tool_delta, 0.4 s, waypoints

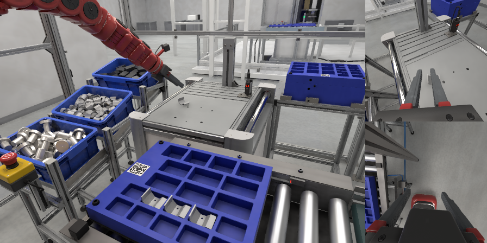R -47 209 -58, 0 100 0, -46 0 -89, 80. L -32 295 943, 56 68 48, 65 0 -76, 21. Camera 384, -2 45 89, 100 5 0

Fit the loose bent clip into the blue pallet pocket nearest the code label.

R500500500500500500500 L503502502500501500500
